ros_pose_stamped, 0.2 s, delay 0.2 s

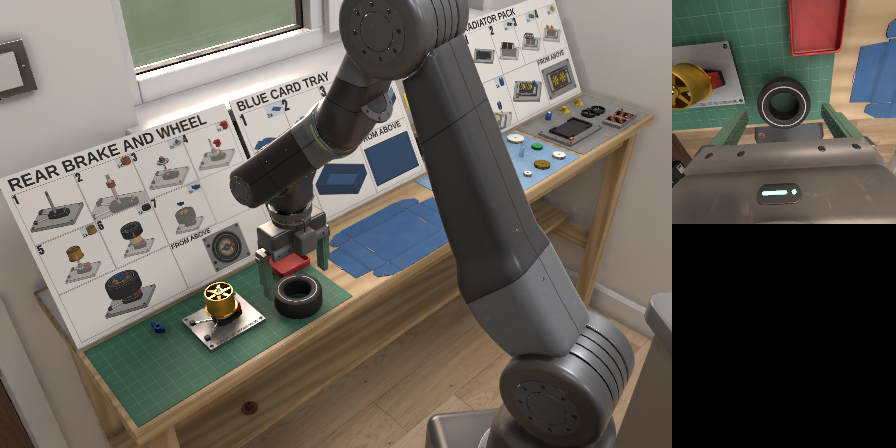R 433 302 62, 0 0 -100, 58 -81 0, 106. Camera -390 294 741, 82 -6 -57, -9 -100 -3
pose: {position: {x: 0.4331, y: 0.3025, z: 0.0616}, orientation: {x: 0.952, y: 0.305, z: -0.002, w: 0.002}}
gripper: {position: 0.1062}

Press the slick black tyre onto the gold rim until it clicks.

pose: {position: {x: 0.4325, y: 0.3028, z: 0.0455}, orientation: {x: 0.952, y: 0.305, z: -0.002, w: 0.002}}
